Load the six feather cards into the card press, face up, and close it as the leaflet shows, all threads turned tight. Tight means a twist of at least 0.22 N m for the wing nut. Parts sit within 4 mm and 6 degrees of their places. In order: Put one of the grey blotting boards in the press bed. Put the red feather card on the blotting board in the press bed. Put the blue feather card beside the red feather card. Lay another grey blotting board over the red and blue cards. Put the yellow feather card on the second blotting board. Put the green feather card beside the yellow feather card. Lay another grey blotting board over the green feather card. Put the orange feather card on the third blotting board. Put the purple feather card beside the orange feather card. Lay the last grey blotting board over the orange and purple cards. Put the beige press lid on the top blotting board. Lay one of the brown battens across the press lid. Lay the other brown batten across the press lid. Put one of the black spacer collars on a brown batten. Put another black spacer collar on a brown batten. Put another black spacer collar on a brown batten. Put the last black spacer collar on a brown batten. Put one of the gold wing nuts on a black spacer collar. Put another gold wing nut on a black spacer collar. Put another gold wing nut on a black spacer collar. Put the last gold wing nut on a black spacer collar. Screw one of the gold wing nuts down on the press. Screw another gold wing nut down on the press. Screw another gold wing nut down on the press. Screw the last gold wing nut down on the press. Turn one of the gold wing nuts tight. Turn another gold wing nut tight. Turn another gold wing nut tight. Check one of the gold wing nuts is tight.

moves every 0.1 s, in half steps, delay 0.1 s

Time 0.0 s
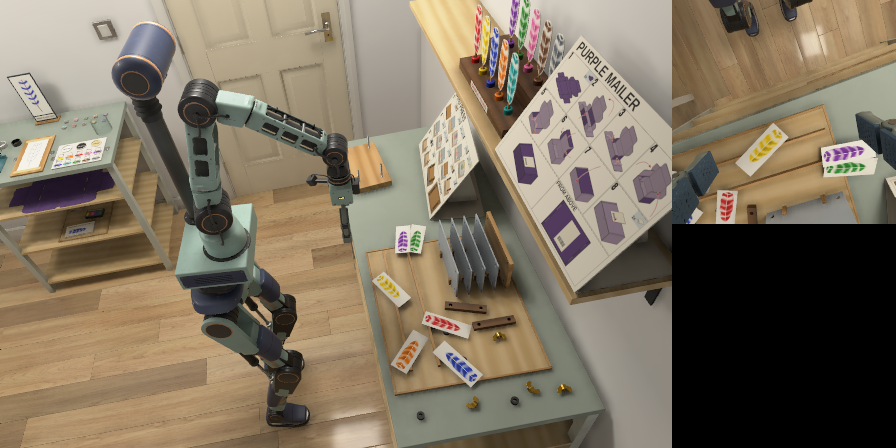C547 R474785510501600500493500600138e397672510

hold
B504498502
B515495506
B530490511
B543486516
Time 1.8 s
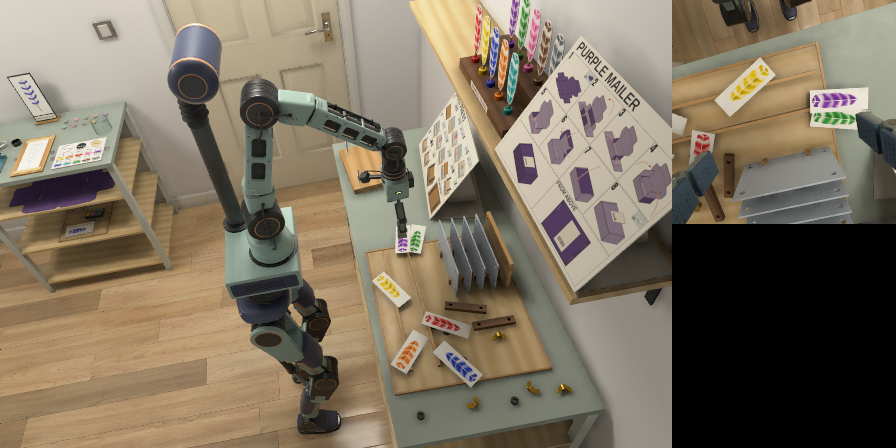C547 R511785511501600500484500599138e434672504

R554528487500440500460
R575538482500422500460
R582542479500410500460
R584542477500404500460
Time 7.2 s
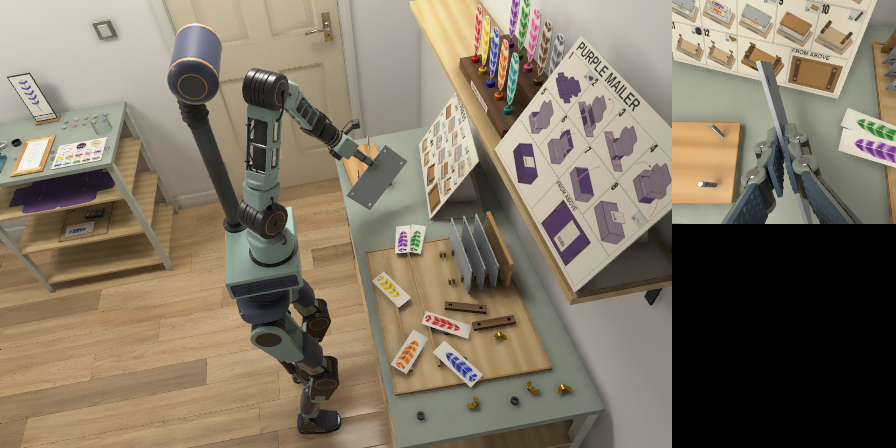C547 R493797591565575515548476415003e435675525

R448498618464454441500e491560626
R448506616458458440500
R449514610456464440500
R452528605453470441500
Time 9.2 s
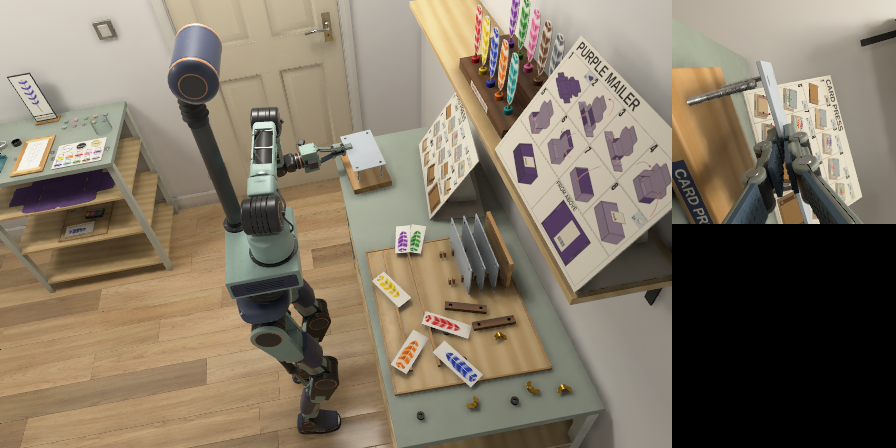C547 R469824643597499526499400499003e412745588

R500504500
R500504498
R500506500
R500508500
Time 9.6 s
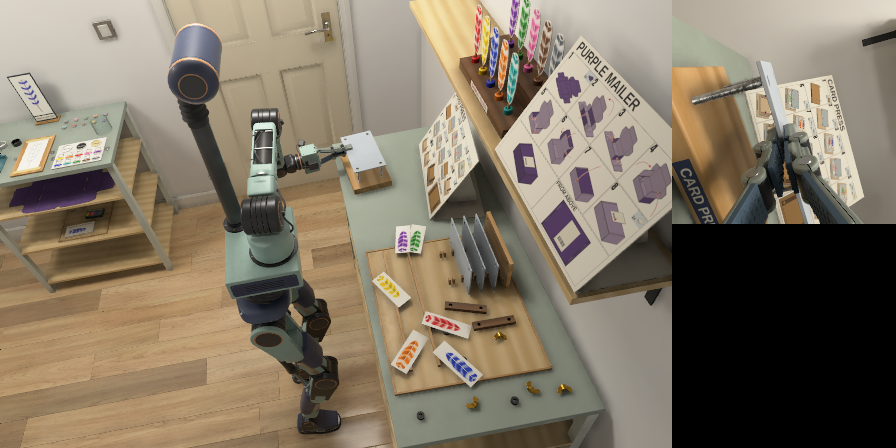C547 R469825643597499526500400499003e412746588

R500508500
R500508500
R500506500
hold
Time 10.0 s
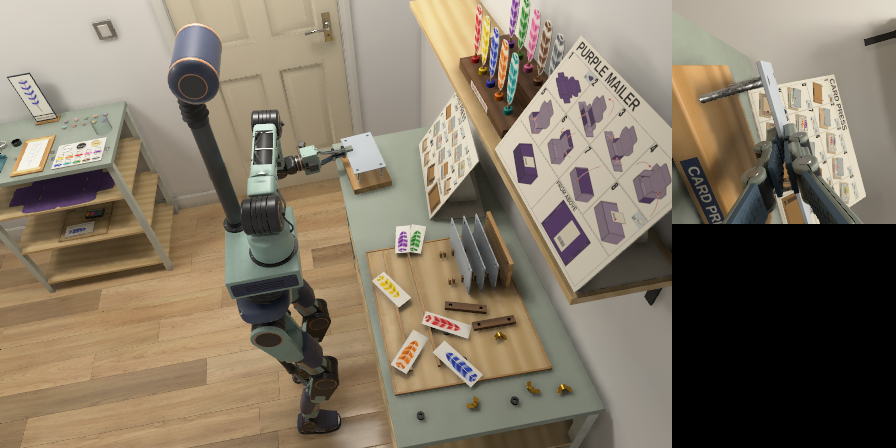C547 R469827643597499526500400499003e411748588

hold
R500520500499500506500
R502542500496500512500
R502552500496500512500
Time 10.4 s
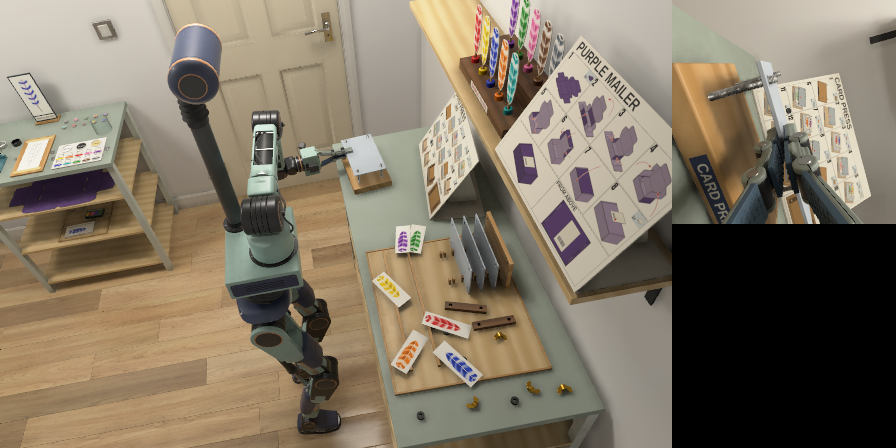C547 R469830643597502526503400500003e412748588

R500546500496500512500
R498528500
R500506500499500504510e512502502
R500498500500500502503e512494500
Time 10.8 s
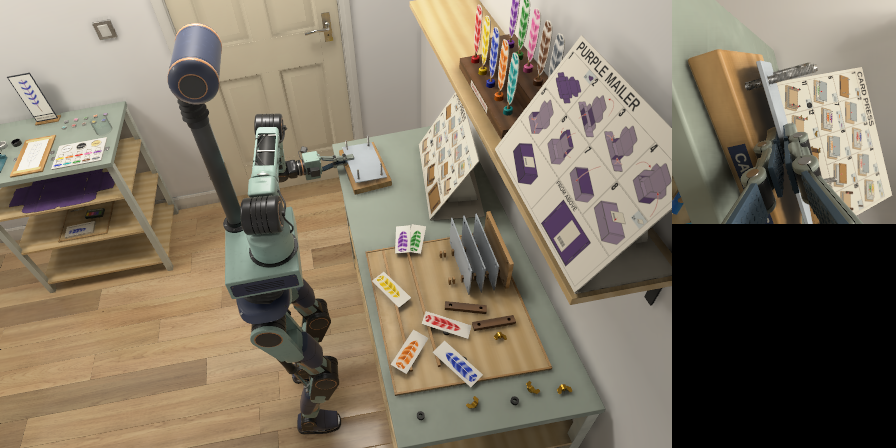C547 R469837643596509526509400502003e413752589

R500496500500500500510e502492498
R502498500
R502498500500500500500
hold
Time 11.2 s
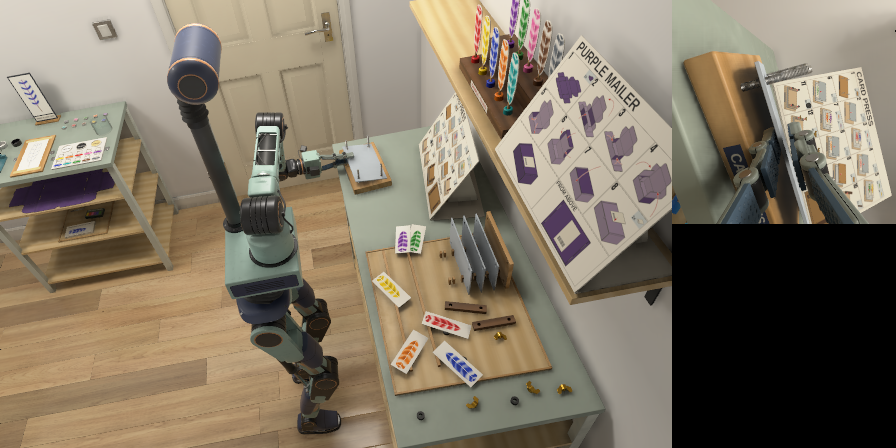C547 R469836643596509526509400502013e414751589

hold
hold
R482500496
R463498491
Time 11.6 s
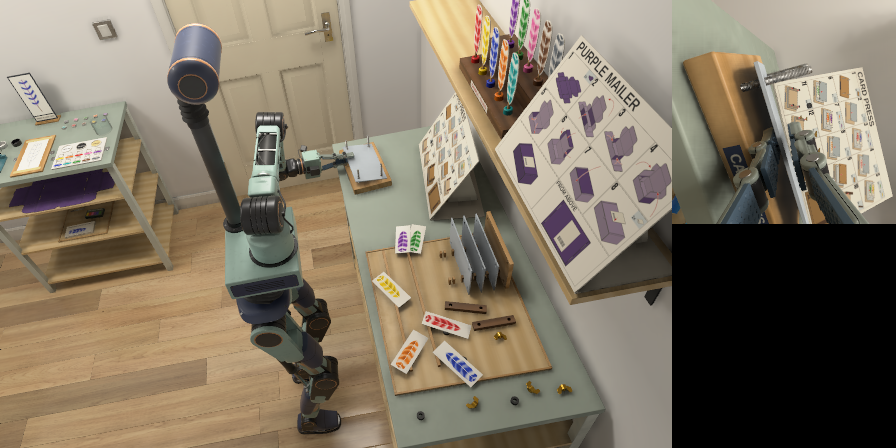C547 R469836643596510526510400502014e414750589

R451498487
R455496488
R475496493
hold
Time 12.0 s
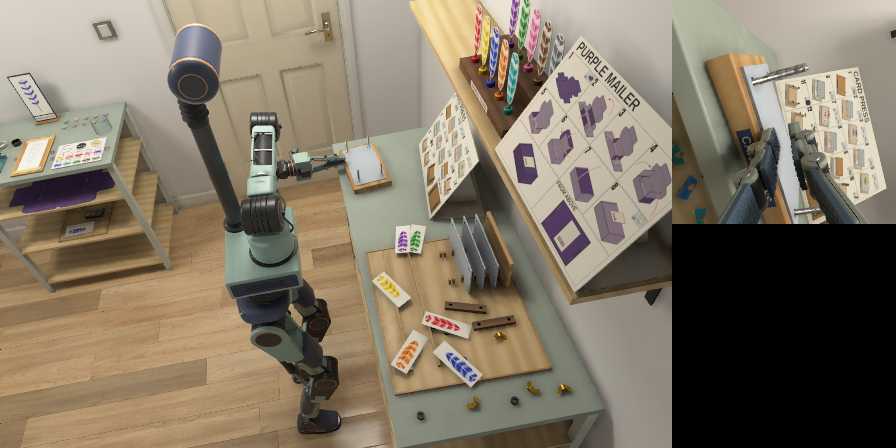C547 R459836641596510526510400502014e409750588

R500500500
hold
R501496496504502503503
R511472475524506517500
R525446451546512532507
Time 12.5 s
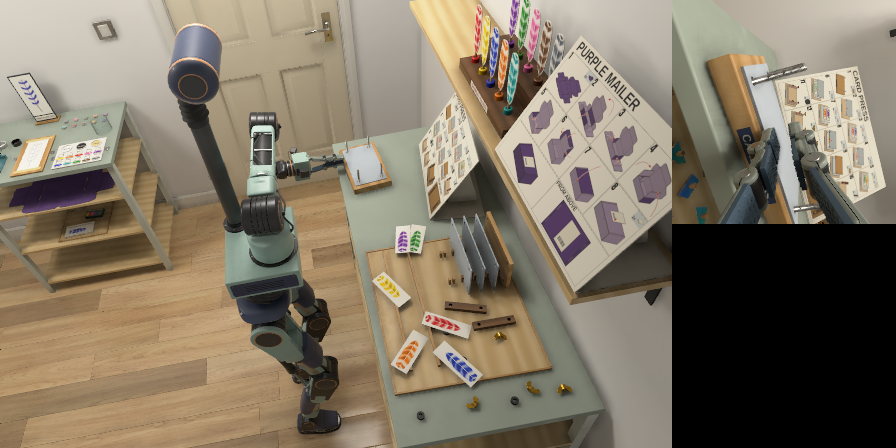C547 R459835640596510525510401501015e409749588

R538434426563520545500e571366465
R543438409570528550506
R550446398572536550500
R553458390572542550505
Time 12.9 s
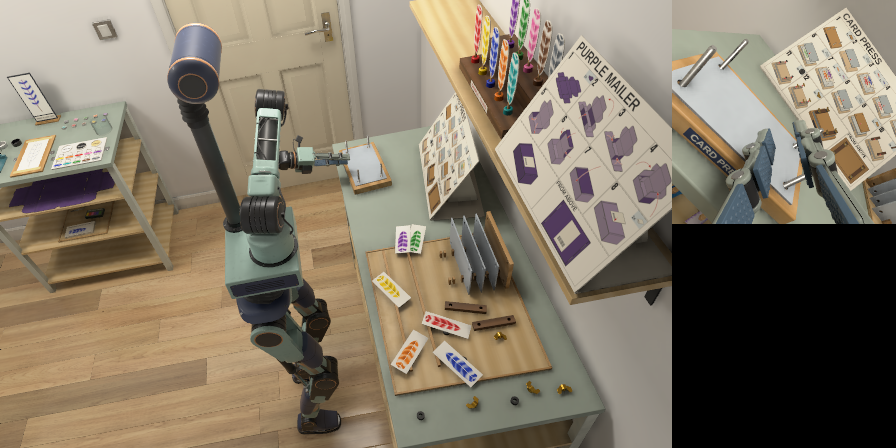C547 R466823626593529522536417458027e422722581

R553476388568548547500
R554488386566552547505
R554496386563556545500
R554500384559562542506
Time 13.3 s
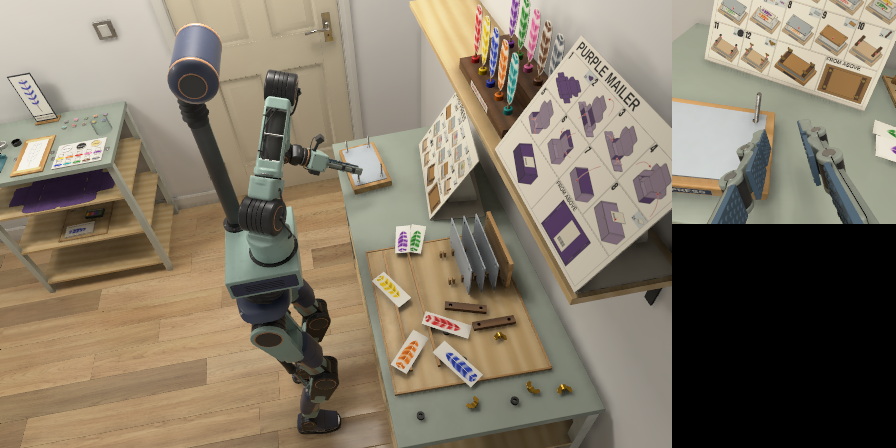C547 R478817602583553514536467412037e437698562

R554502384557568540500
R554502384553570537505
R554502386548572535500
R554502384544578534505
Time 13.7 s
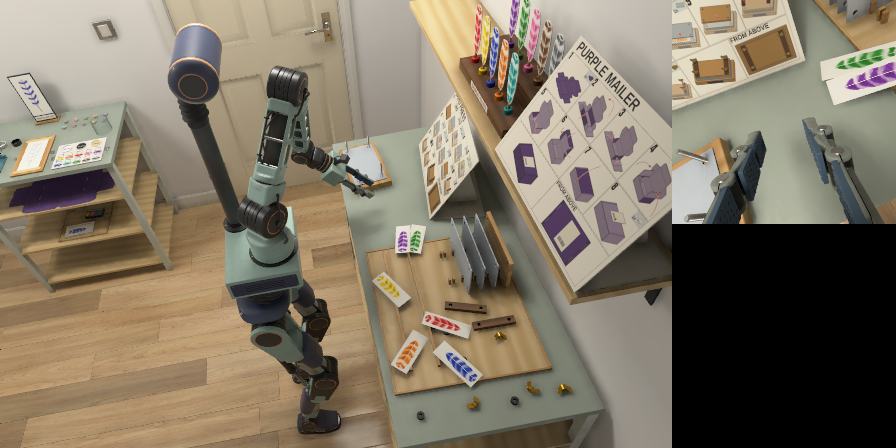C547 R490817577568573505492515401047e445685540

R552502384540580534500
R551502388536580531506
R551500388531584528500
R554500386525588526505
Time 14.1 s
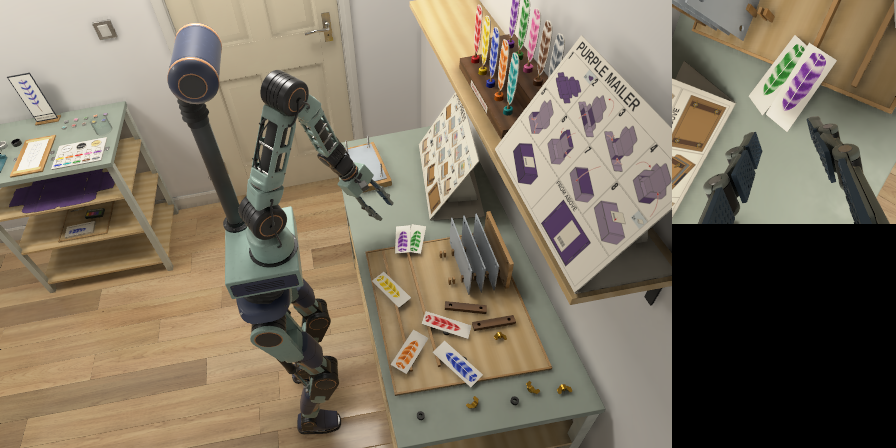C547 R501817551548588496433533433057e447677520

R551500388519588523500
R551502388515590522503
R552502386510594519500
R549502388506592515500
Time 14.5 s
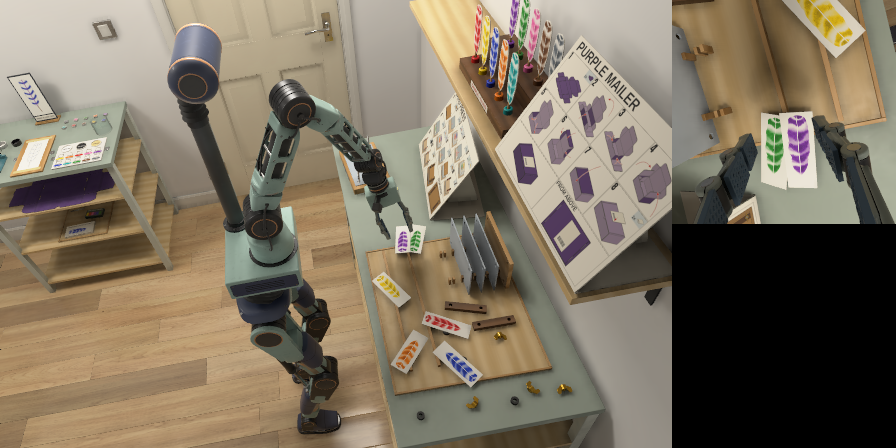C547 R513817526524596487403524496065e454678508

R551500390508588503500
R553500388507586491500
R554504384506588487500
R554508386506588485500
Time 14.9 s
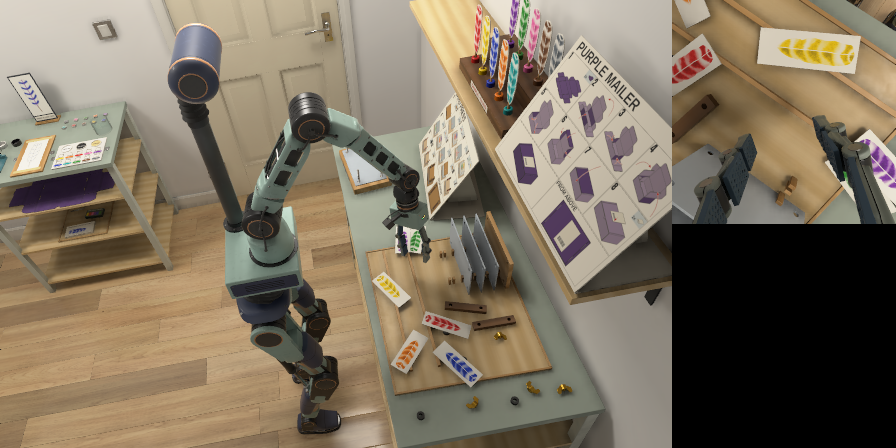C547 R525817501509598483422518560065e463682499

R553516388506586483500e535526466
R555524388506586483500
R553536394506584483500
R550544402504582484500
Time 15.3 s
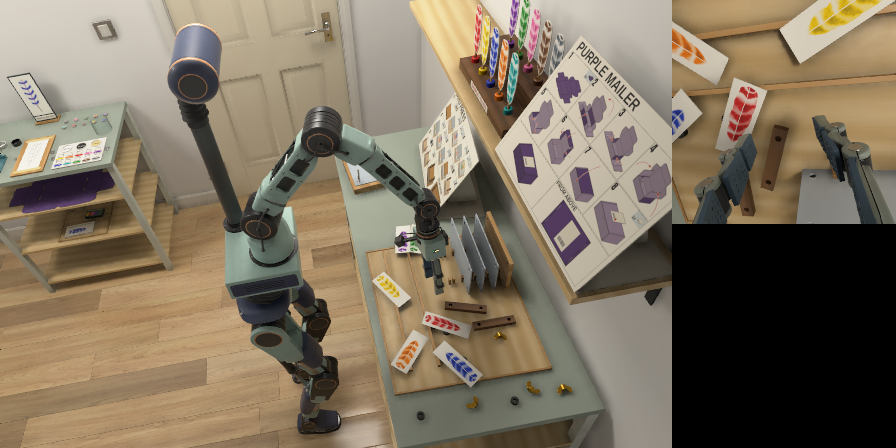C547 R537821475508598483479519596065e471688492

R539546420504570486500
R528538445504550488500
R514522472501526494500
hold
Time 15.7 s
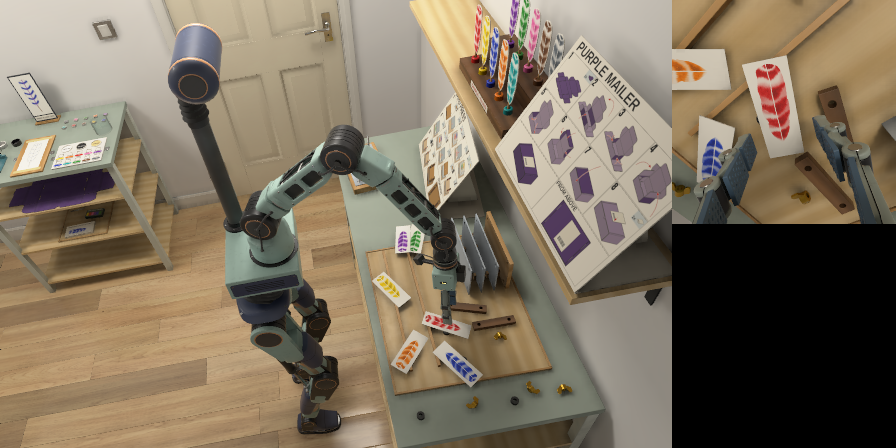C547 R545830458508598483532514594065e481698487

R500500502498500498500
hold
hold
R500522498
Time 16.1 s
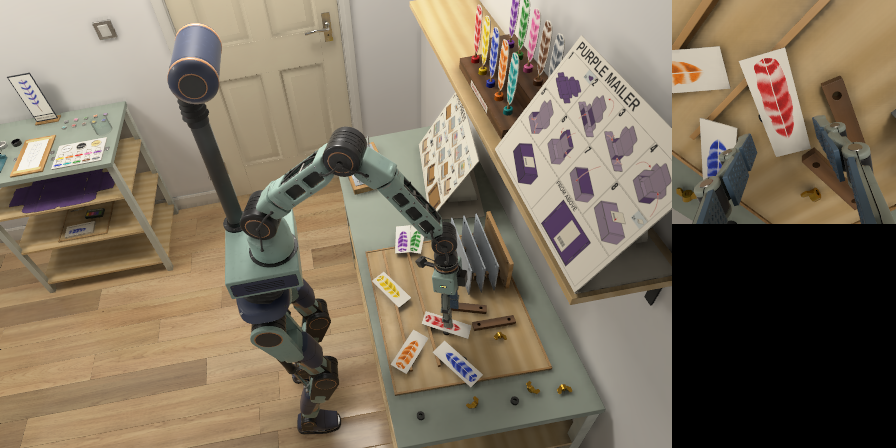C547 R546831457509598482535514593065e482699487

R499542496
R497550494502500502500
R497542496
R496524497
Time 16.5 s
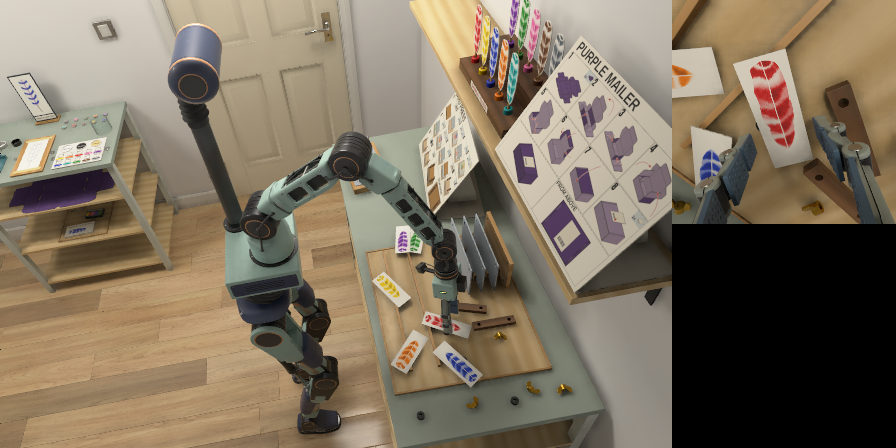C547 R546838456508598482535514593065e485703486

hold
hold
R500498500500498500481
hold
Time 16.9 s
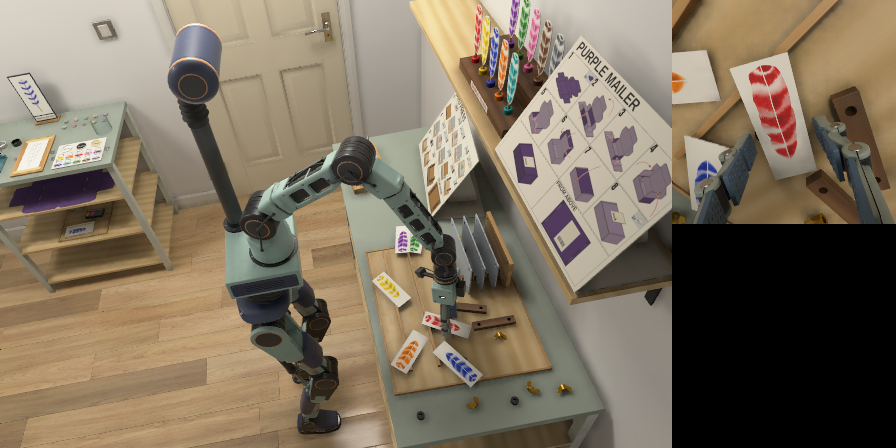C547 R545841455508598483535514593065e487705485

hold
hold
hold
hold
R497464510500504500495
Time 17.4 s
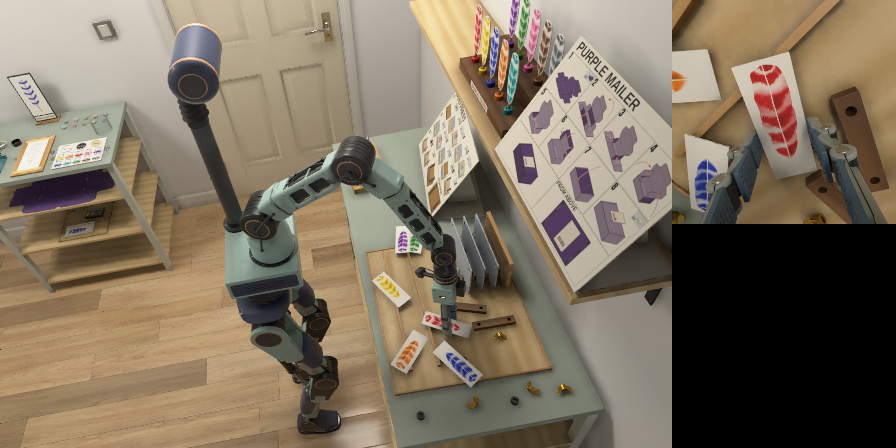C547 R545841455508598483534514593050e486704485

R493430525500506498500
R478428560498510498500
R463450592498516498500
R459468612498518498500
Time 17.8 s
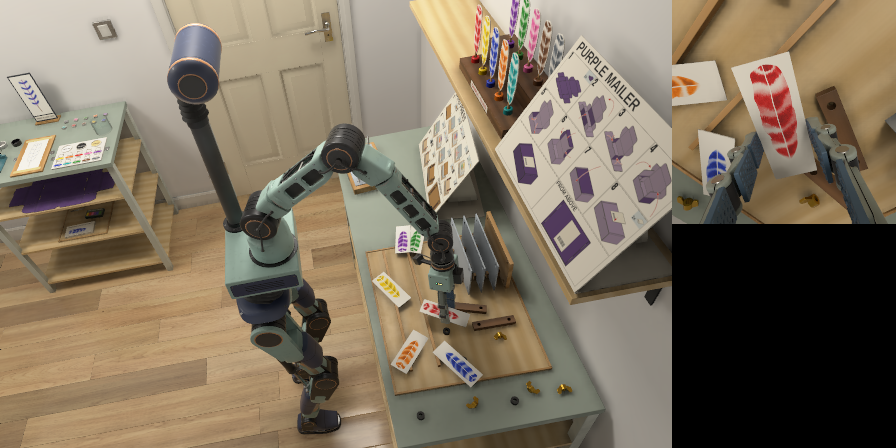C547 R543830462509598482538513591050e480696491

R456478615500518498500
R456486617500518498500
R454488619500516498500
R454490621501516496500
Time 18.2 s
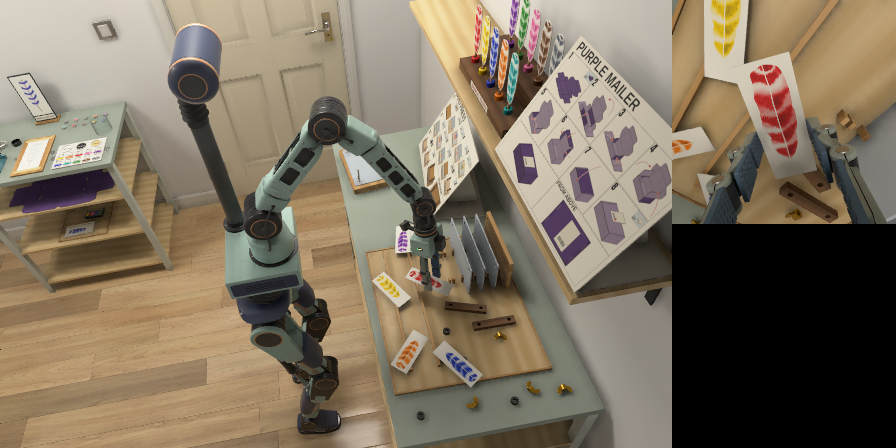C547 R534824487509598481551512585050e471688508

R456490619501518496500
R456490615500518498500
R456492615500518498500e465494548
R456492619502518498500e466496546
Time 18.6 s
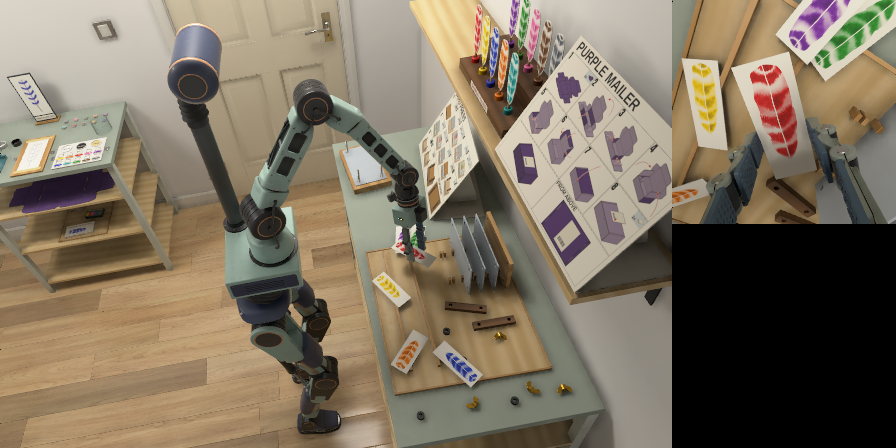C547 R524822514510597479562510578050e462685523

R456490617502518498500e465500548
R456490619503518496500e465504548
R456492619501516496500
R456492617500516498500
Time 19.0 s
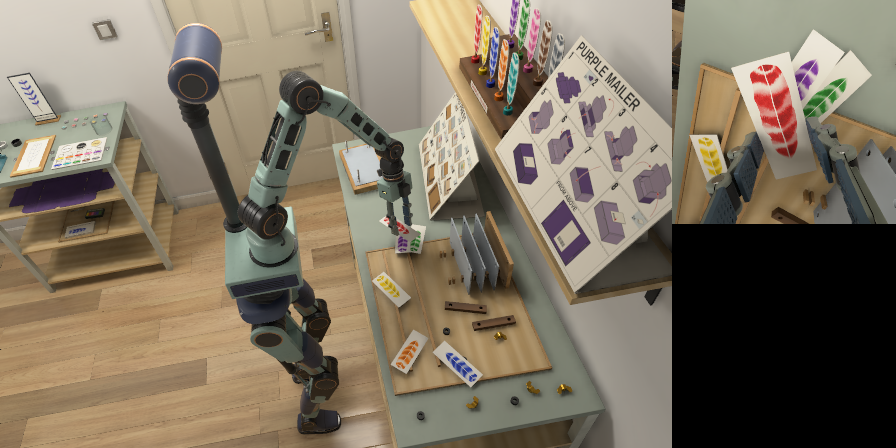C547 R514820540509597479572508569050e454685534

R456492617502518498500
R456490619502518498500
R456490615503516496500
R456492617503518496500
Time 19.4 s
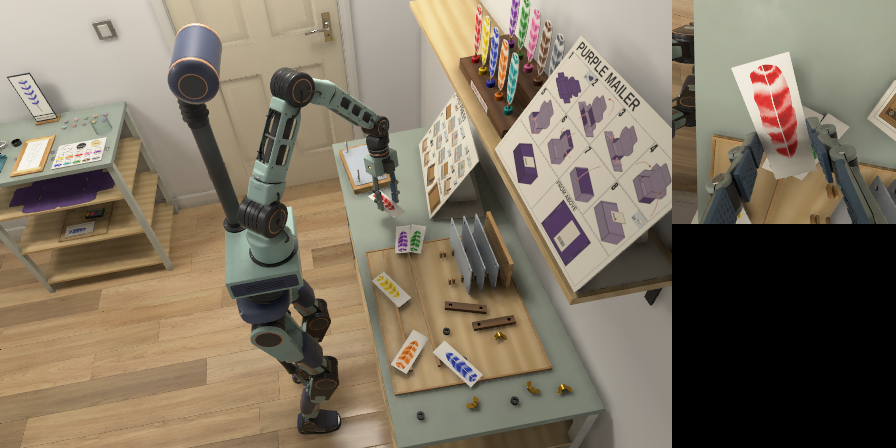C547 R504818566508597478581506559050e447688545

R456492617502518498500
R458492619502516498500
R458492619503516496500
R456492615503518496500
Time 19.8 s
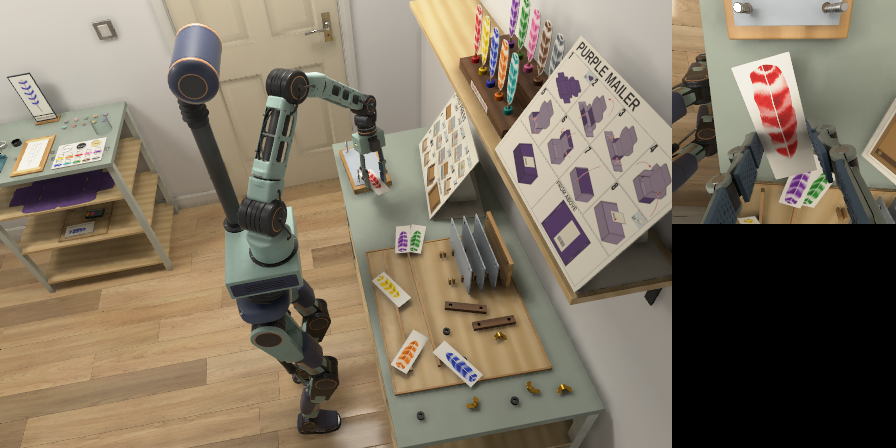C547 R494816592508597478588504548050e442695556

R454494619502518498500
R456502617502516498500
R458512615504516497500
R462540600504516497500
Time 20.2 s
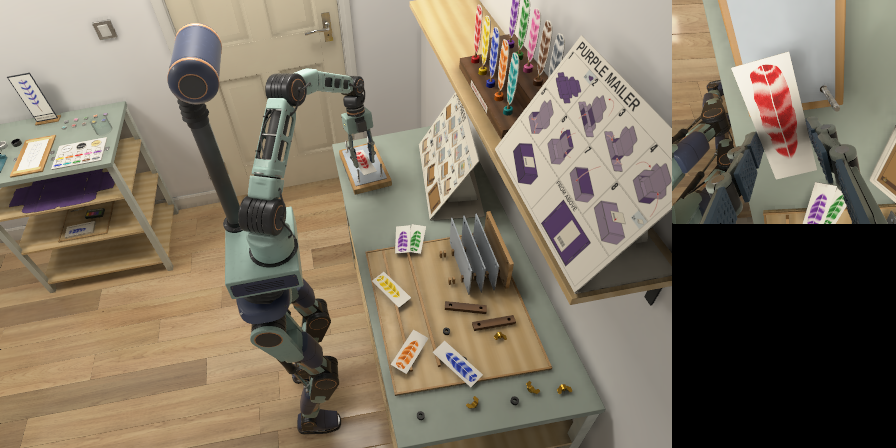C547 R484815618507597477593502535050e438706568

R472568577502516498500
R486578545
R498568514
R502538500
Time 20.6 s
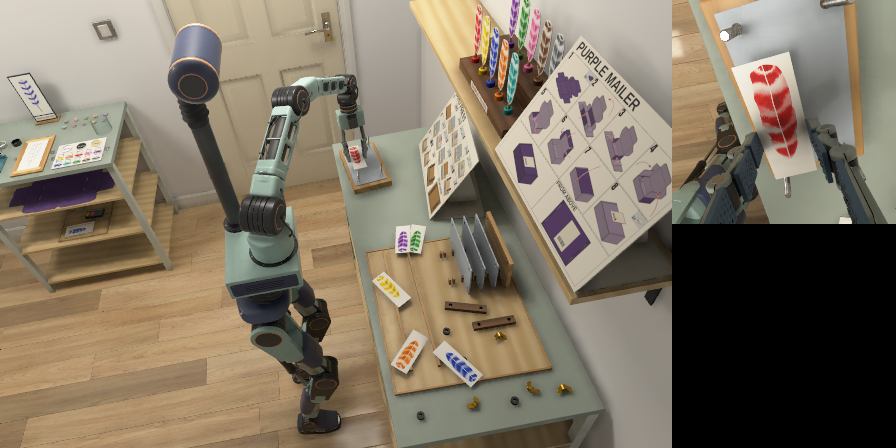C547 R477827635506597477597500525050e437724579

R502512498
hold
R502500498
R502502498
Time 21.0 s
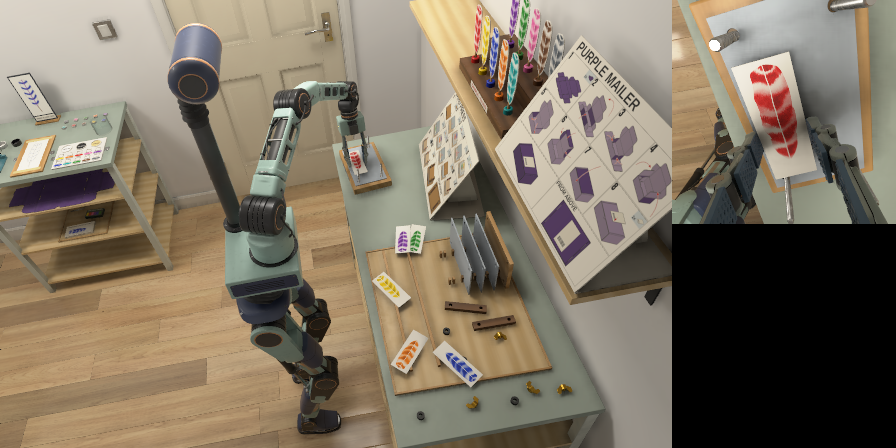C547 R477832635506597478597500526050e438726580

R502514500502500498500
R500524500
R498518500
R500506500502500500510
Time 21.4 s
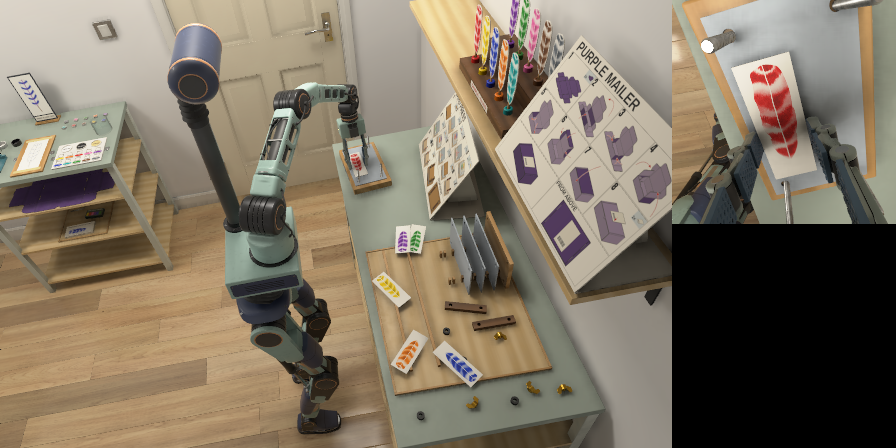C547 R478835635506598479597499526050e438726580

R500500500502500500508
hold
hold
hold
hold
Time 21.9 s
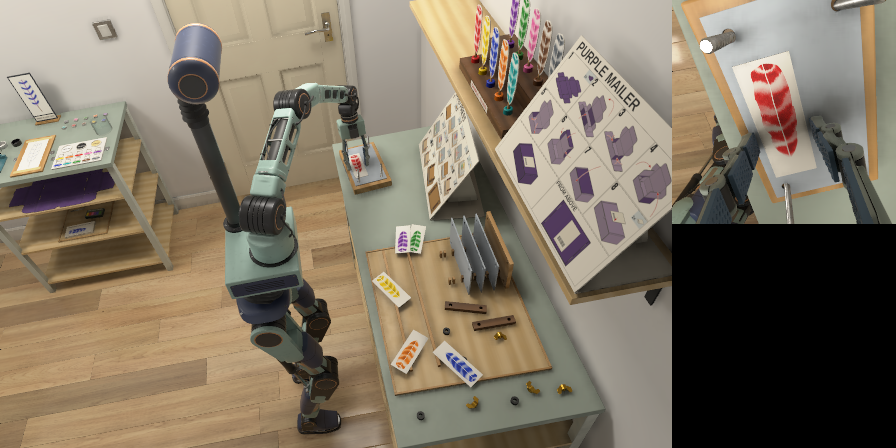C547 R478835635506598480597499526058e438726580

R500460498
R503420492500498500500
R511404465500496500500
R521416432500494500500
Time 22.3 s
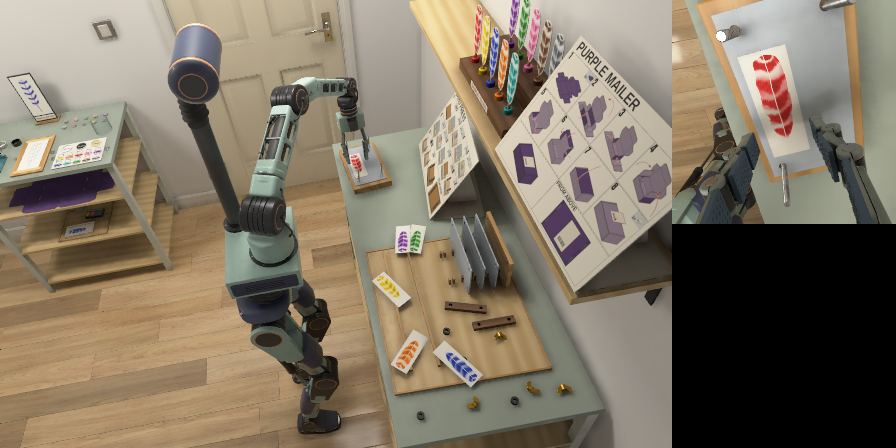C547 R478824634507598480596499527058e437721578

R531444403500494500500
R537476386500494500500
R543496379500492500500
R540502380500492500503
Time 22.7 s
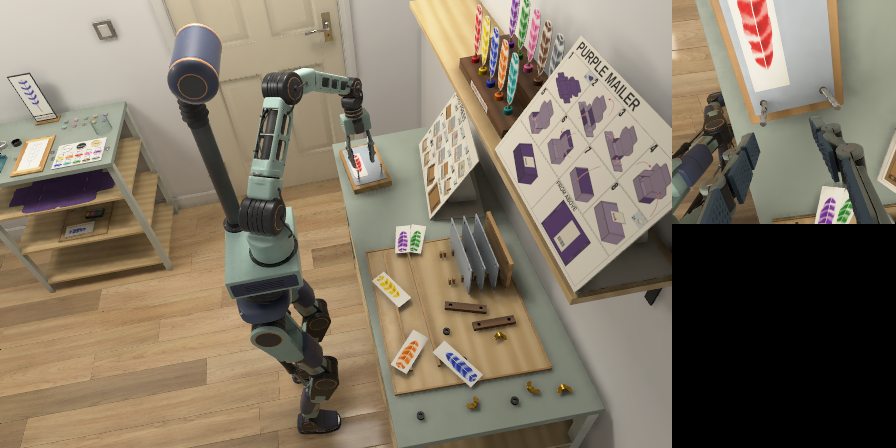C547 R485814612508598482595498531058e436702565

R541506376500492500500
R538508380500492500500
R541508378500494500500
R543506377500494500500
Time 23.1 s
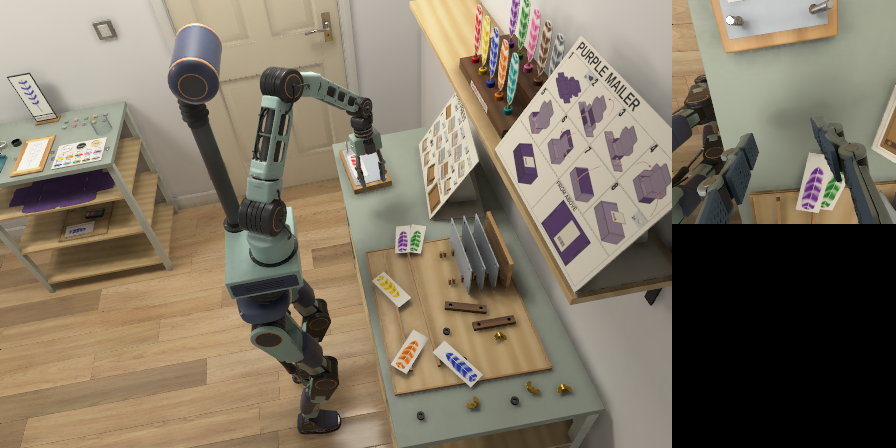C547 R494816585509598484593497537061e439691552

R540506380500492500500
R540508382500492500500
R540508380500494500500
R540508380500494500500
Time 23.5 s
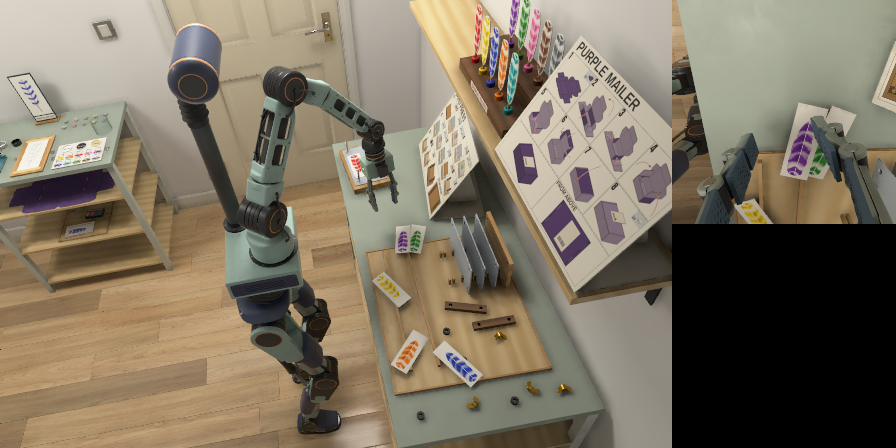C547 R504818558510598485590497543061e444685540

R540508380500492500500
R540508380500492498503
R540508380500494498500
R541506378500494500500
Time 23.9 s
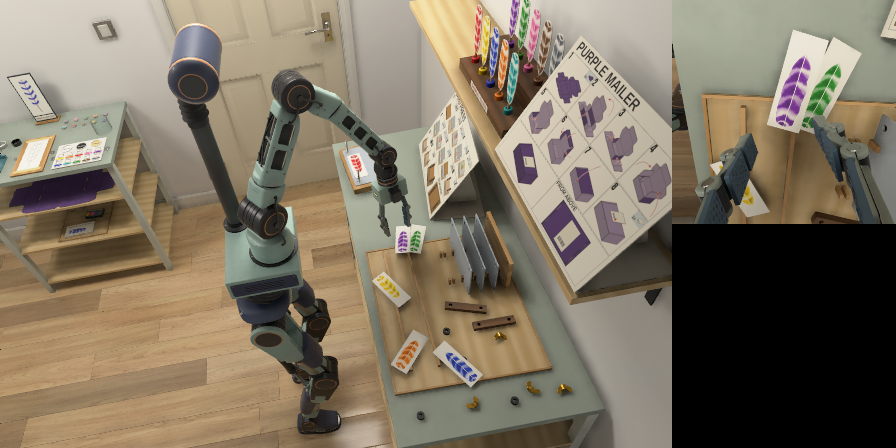C547 R512819532512598487588496547064e450682529

R540506380500492500500
R540508380500492498500
R540508380500492498500
R543508379500492498500
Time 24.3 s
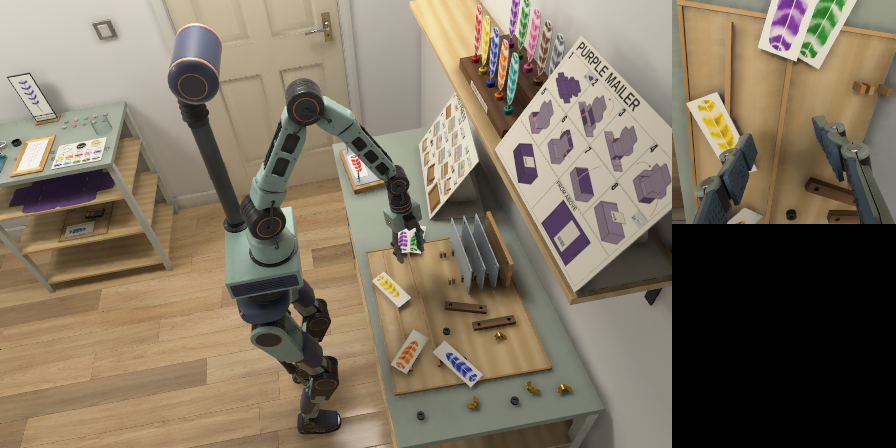C547 R521821505512599488585496552064e458682517

R540508380500492500500
R541508376500492500500e535516422
R540506380500494498500e531518421
R540506380500494498500
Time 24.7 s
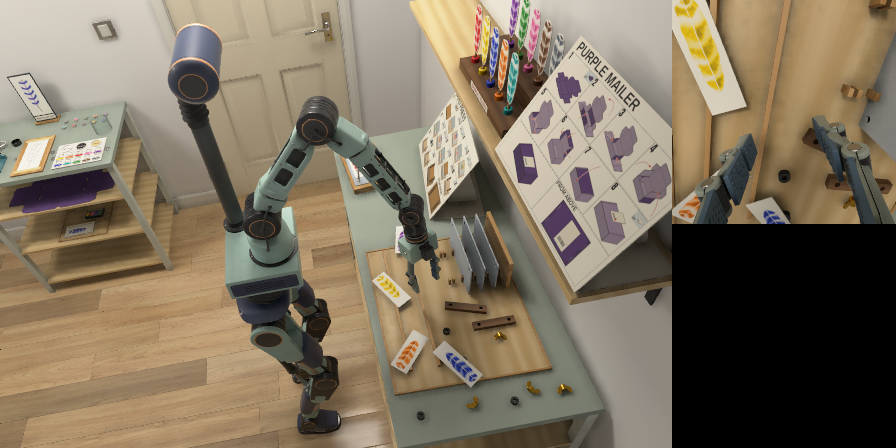C547 R530823478513599490582495557064e467685501

R540508380500492498500
R540510380500492498500
R539512378500494498500
R540514380500494498500
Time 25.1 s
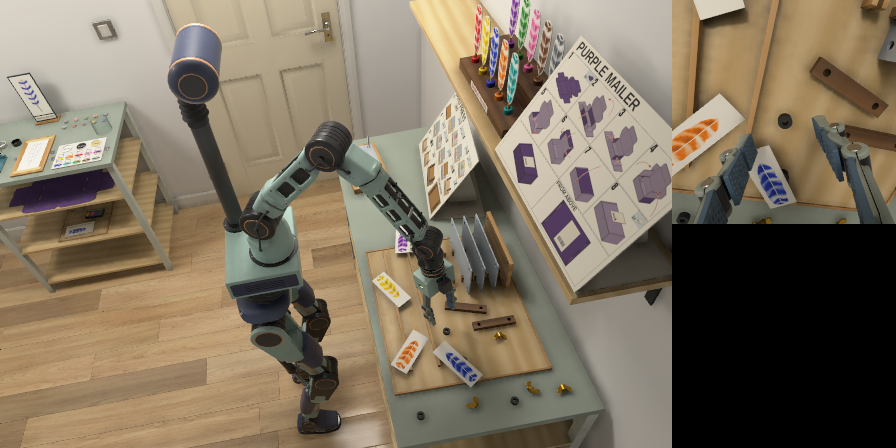C547 R539825451514599491578494562064e473691484

R540520380500492498500
R537524386501492496500
R531524403501494496500
R523520432
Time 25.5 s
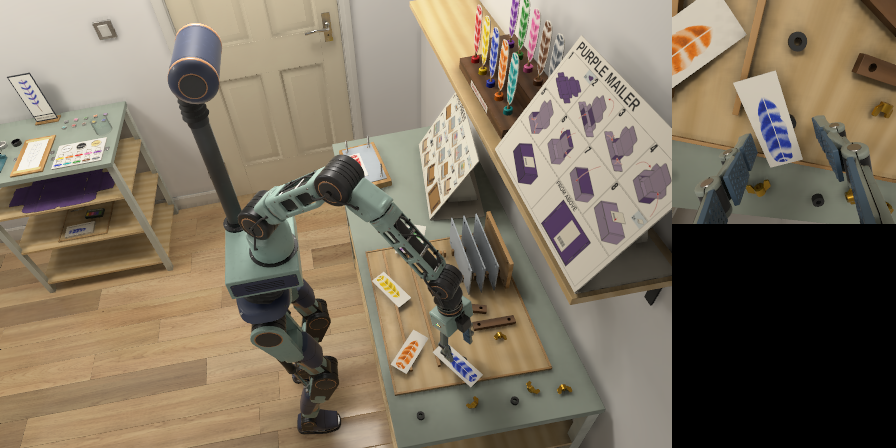C547 R547829425515599493575493566064e478702467

R512510467498498498500
R505502491
hold
hold
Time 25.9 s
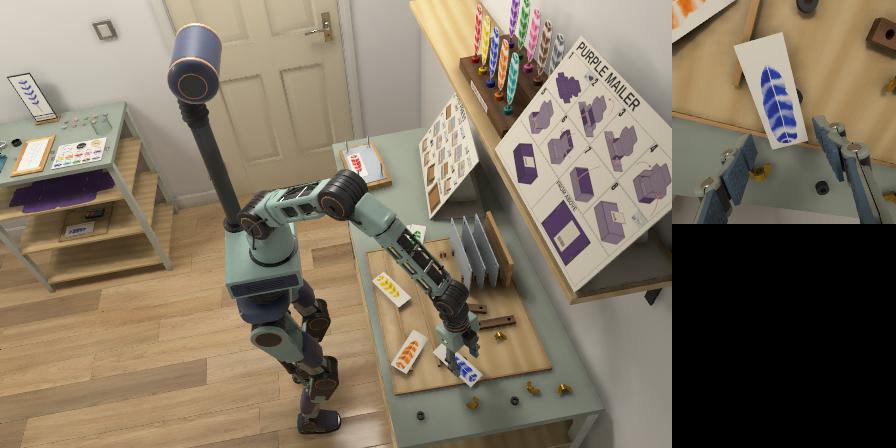C547 R550831419516598493574493567064e480708460

R497522506500502502500
R497542510
R499550510
R499542506
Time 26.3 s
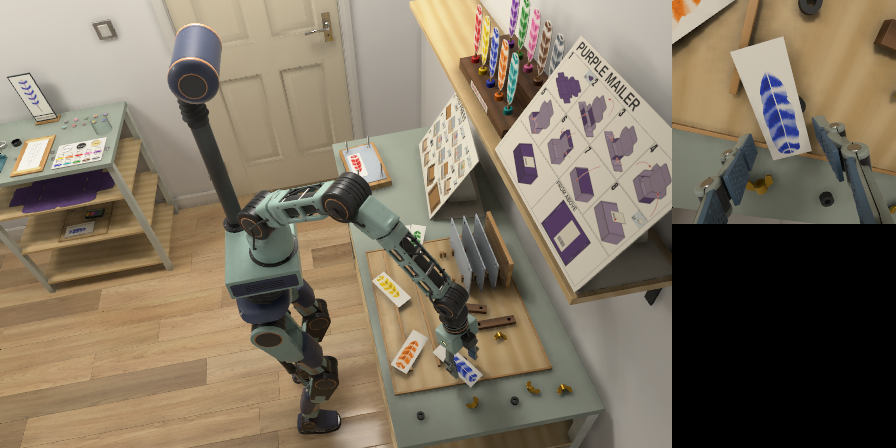C547 R549837420515599493574493566064e482710461

R497524504
hold
hold
R500498500502500502481
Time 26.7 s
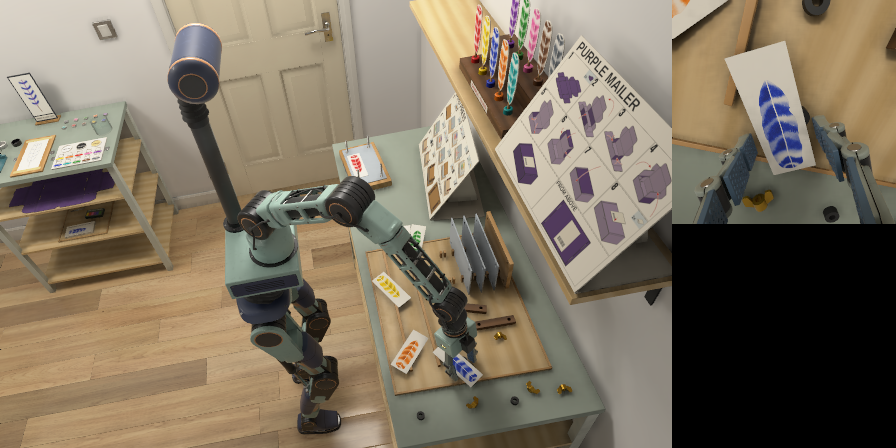C547 R549842420515599493574493566064e483713460

hold
hold
hold
hold
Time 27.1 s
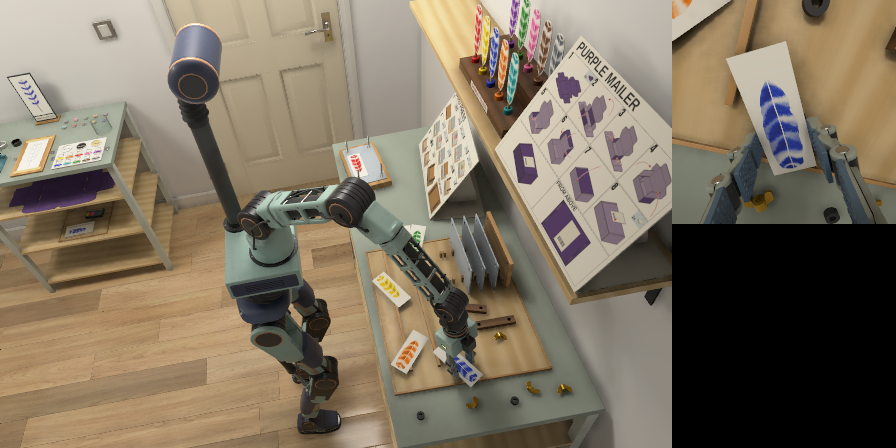C547 R549841420514599493575494566050e484714460

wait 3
R499464508498496498500
R495432524498488498500
R484430562500476498500
R473450597500464498500
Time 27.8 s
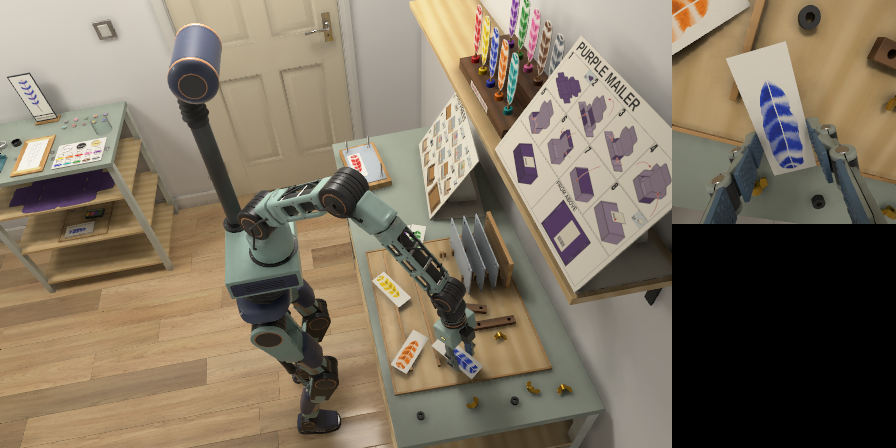C547 R548832424517598493570493571050e480708462

R468468615498460498500
R468478619498460498500
R470486619500460498500
R470490621500460498500
